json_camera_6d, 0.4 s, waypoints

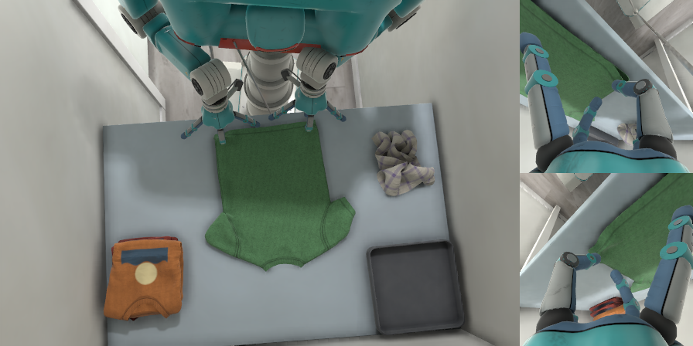R -100 -105 1097, 3 46 89, 17 87 -46, 24, tips 0 -19 122, 94 0 110, 0 18 122, -97 0 108. L 125 -138 1100, 0 47 88, 1 -88 47, 25, tips 0 20 122, 94 0 110, 0 -19 122, -92 0 112. Base. Camera 1932, 0 -13 -99
{"right": {"position": [-0.100, -0.105, 1.097], "rotation": [0.985, -0.165, 0.055, 0.172, 0.873, -0.457], "gripper": 0.024, "thumb": [0.000, -0.019, 0.122], "index": [0.094, 0.000, 0.110], "middle": [0.000, 0.018, 0.122], "ring": [-0.097, 0.000, 0.108]}, "left": {"position": [0.125, -0.138, 1.100], "rotation": [-1.000, -0.011, 0.009, 0.014, -0.880, 0.474], "gripper": 0.025, "thumb": [0.000, 0.020, 0.122], "index": [0.094, 0.000, 0.110], "middle": [0.000, -0.019, 0.122], "ring": [-0.092, 0.000, 0.112]}, "base": [0.000, 0.000, 0.000]}

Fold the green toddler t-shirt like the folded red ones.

{"right": {"position": [-0.099, 0.047, 1.052], "rotation": [0.825, -0.529, 0.199, 0.565, 0.760, -0.322], "gripper": 0.027, "thumb": [0.000, -0.021, 0.123], "index": [0.096, 0.000, 0.108], "middle": [0.000, 0.020, 0.123], "ring": [-0.097, 0.000, 0.109]}, "left": {"position": [0.064, -0.084, 1.074], "rotation": [-0.960, -0.281, -0.003, 0.246, -0.842, 0.481], "gripper": 0.028, "thumb": [0.000, 0.021, 0.123], "index": [0.096, 0.000, 0.109], "middle": [0.000, -0.021, 0.123], "ring": [-0.095, 0.000, 0.109]}, "base": [0.000, 0.000, 0.000]}
